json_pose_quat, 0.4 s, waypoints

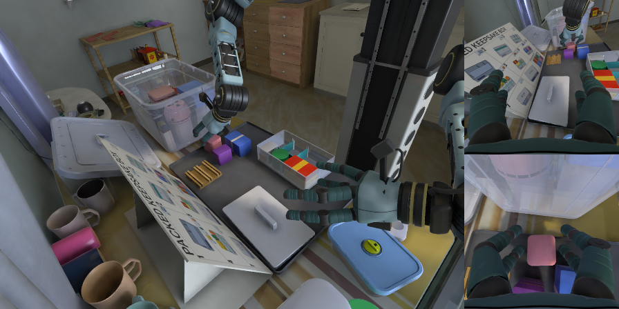R 391 -311 62, 9 -64 -76, -99 -15 0, 57, tips 19 -37 131, 19 37 131, -19 37 131, -19 -37 131. L 431 131 177, 31 -91 -28, -93 -24 -28, 112, tips 19 66 131, 19 -66 131, -19 -66 131, -19 66 131. Base. Camera 688 308 513, -40 -66 -63, -79 60 -12
{"right": {"position": [0.391, -0.311, 0.062], "rotation": [0.226, 0.711, -0.613, 0.260], "gripper": 0.057, "thumb": [0.019, -0.037, 0.131], "index": [0.019, 0.037, 0.131], "middle": [-0.019, 0.037, 0.131], "ring": [-0.019, -0.037, 0.131]}, "left": {"position": [0.431, 0.131, 0.177], "rotation": [0.274, 0.576, -0.554, 0.535], "gripper": 0.112, "thumb": [0.019, 0.066, 0.131], "index": [0.019, -0.066, 0.131], "middle": [-0.019, -0.066, 0.131], "ring": [-0.019, 0.066, 0.131]}, "base": [0.000, 0.000, 0.000]}

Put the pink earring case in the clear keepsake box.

{"right": {"position": [0.391, -0.310, 0.061], "rotation": [0.225, 0.711, -0.614, 0.260], "gripper": 0.050, "thumb": [0.019, -0.035, 0.131], "index": [0.019, 0.034, 0.131], "middle": [-0.019, 0.034, 0.131], "ring": [-0.019, -0.034, 0.131]}, "left": {"rotation": [0.274, 0.575, -0.553, 0.536]}}
